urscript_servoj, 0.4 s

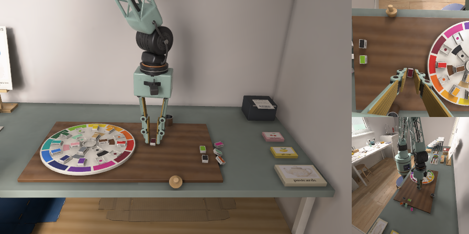R joints 9 37 110 0 33 -43, 741 -116 43, 0 0 -100, -55 84 0, 26. Torso joints 51. Base. Camera 68 -699 566, 72 53 -45, 61 -79 5
servoj([0.1610, 0.6454, 1.9183, -0.0007, 0.5803, -0.7427])
rq_move(217)
set_torso([0.051])
set_base([0.000, 0.000, 0.0000])

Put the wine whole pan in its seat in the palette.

servoj([0.1611, 0.6474, 1.9188, -0.0009, 0.5775, -0.7429])
rq_move(234)
set_base([0.000, 0.000, -0.0002])
